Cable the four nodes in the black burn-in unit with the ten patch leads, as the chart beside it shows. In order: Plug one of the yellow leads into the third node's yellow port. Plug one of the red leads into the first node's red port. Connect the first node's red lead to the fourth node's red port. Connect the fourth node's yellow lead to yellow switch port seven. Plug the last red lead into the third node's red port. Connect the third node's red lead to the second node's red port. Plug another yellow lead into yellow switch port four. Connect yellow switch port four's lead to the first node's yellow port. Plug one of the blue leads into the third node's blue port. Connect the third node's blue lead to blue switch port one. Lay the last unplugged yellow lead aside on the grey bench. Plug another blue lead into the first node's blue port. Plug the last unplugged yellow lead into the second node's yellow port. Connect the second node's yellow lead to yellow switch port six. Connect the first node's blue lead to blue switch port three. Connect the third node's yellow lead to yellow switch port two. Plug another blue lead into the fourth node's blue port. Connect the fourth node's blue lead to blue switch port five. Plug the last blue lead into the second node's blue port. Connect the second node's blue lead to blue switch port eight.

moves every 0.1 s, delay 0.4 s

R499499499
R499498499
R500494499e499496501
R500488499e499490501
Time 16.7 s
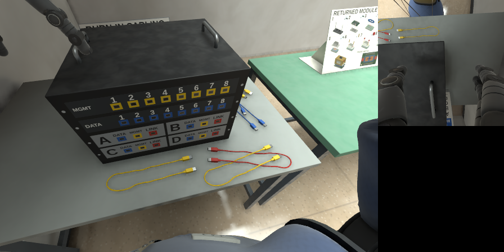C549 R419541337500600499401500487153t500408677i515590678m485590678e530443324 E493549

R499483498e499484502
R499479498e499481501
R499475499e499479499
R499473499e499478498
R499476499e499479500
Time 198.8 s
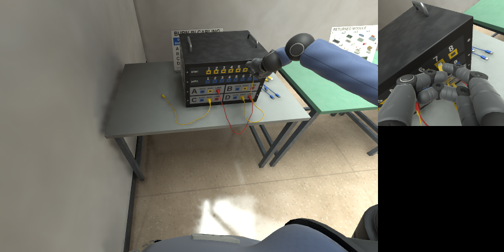C550 R588626454507563578583540460000t500503659i515511674m485475619e669579318 E493549

hold
hold
R498498503
R499498506
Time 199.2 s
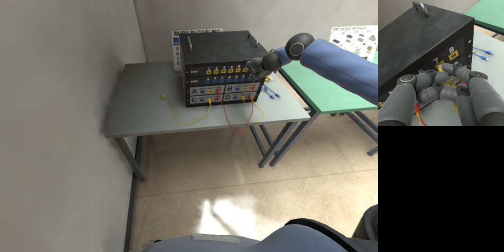C550 R589626455507563578583540461000t500504657i515510673m485475619e668579318 E493549

Rt500499501i500488494
Rt500499501i500488494
Rt500500501
hold
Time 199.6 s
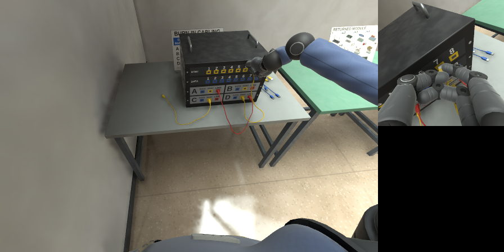C550 R589625456507563578583540461000t500505656i515510673m485475619e668579319 E493549

hold
hold
R499498499
hold
hold
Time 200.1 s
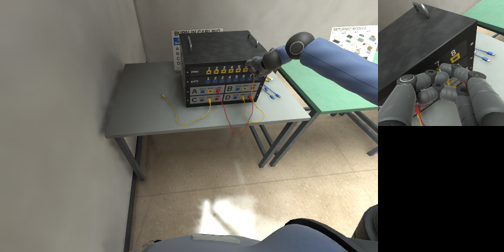C550 R589625457506563578583540461000t500504656i515506671m485475619e668580319 E493549

hold
hold
hold
R499498498
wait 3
Rt500489510i500518506
Rt500482511
Ri500517505
Rt500481507i500510502
Rt500486504i500505501
Rt500495502
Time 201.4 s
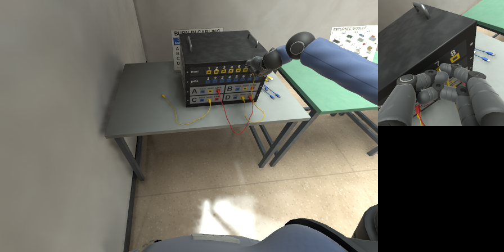C550 R589625457506562578583540461000t500503657i515508672m485475619e668579318 E493549

Rt500499500
Rt500505497
Rt500508495
Rt500508495
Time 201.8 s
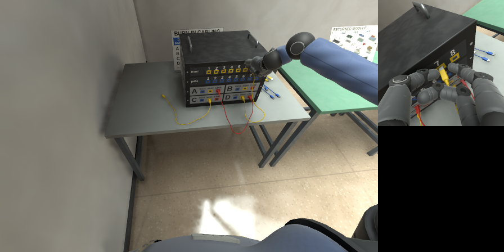C550 R589625457506562578583540461000t500484667i515525678m485475619e669579318 E493549

Rt500504498
Rt500498503
Rt500495505
hold
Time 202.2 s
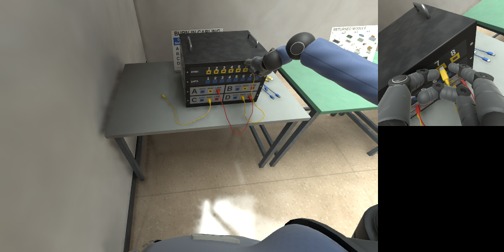C550 R589625457506562578583540461000t500487665i515526678m485475619e669579318 E493549

Rt500497502
hold
Rt500498499
R499498499t500499497
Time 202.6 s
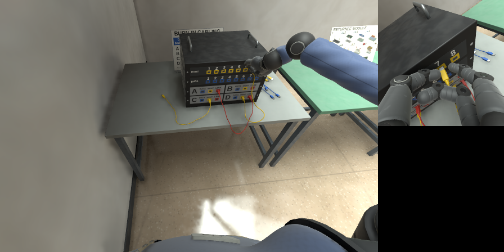C550 R589625457506562578583540461000t500487667i515526678m485475619e668579318 E493549

Rt500498497
Rt500499497
R499499497t500501500
R499499494t500503500
R498500491t500501503
R497501490t500499503
R497501490t500498503
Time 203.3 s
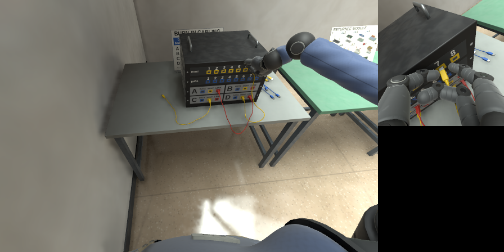C550 R589625457506562578583540461000t500485663i515526678m485475619e669579318 E493549

R498500491t500499502
R498500492499500500500
Rt500500501
hold
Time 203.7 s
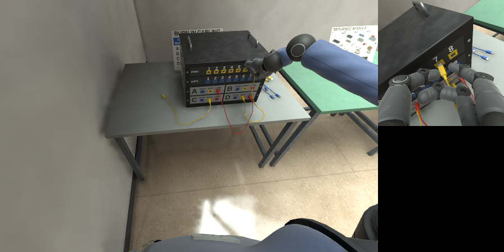C550 R588626454506562578583540461000t500486666i515526678m485475619e669579317 E493549

hold
Rt500516497i500485497
Ri500481493
Rt500516496i500482493
Rt500519490i500482492
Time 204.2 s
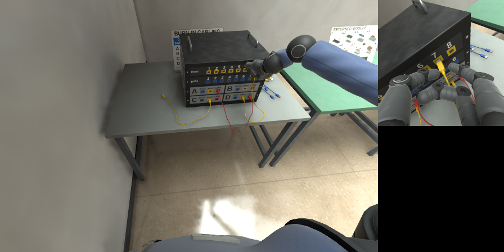C550 R588627451506563577583540461000t500485668i515526678m485475619e670579316 E493549

Rt500516490i500483491
Rt500505496i500483491
Rt500500499i500483491
Rt500499501i500483491
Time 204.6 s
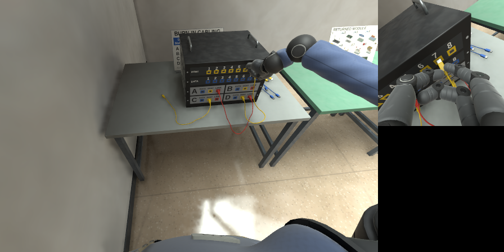C550 R588626451506563577583540461000t500498666i515513674m485475619e670579316 E493549

Ri500483491
Rt500501500i500484490
Ri500484490
Ri500484490
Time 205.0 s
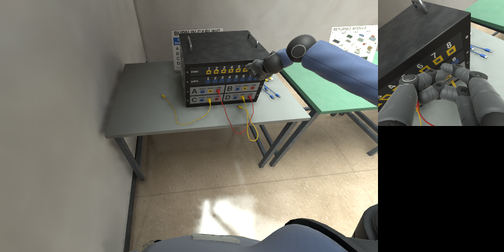C550 R588627451506563577583540461000t500501665i515508671m485476619e670579316 E493549

Ri500484490
Ri500484490
Ri500484490
Rt500498502i500488494
